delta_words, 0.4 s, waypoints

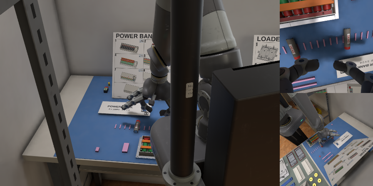R 23 796 1003, -8 99 13, -93 -12 34, 30, tips 0 -28 157, 30 125 157, 0 25 160, -30 125 157. Base. Camera 860, -3 57 82, 100 5 0

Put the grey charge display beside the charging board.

R up 1 near 2 tipaway 0 open 1t500500500i500500500m500500500r500499500 B509500500
